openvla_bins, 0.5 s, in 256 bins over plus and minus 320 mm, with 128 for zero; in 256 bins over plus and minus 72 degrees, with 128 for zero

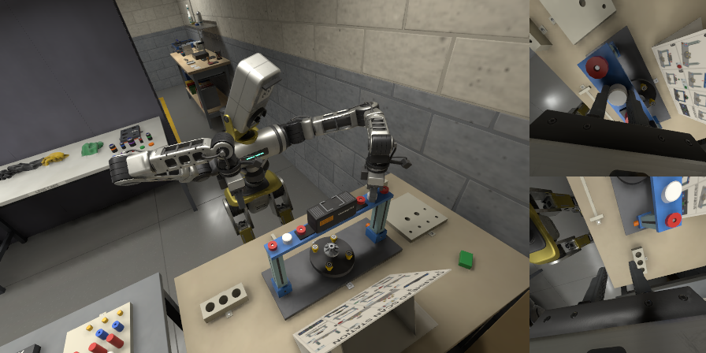R -82 78 800, 15 77 61, 35 54 -77, 39. L 378 65 861, 16 77 62, -34 63 -70, 30. Base. Camera 1685, -16 -77 -61

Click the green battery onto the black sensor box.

128 128 128 128 128 128 91 127 127 127 128 129 128 103 128 128 128
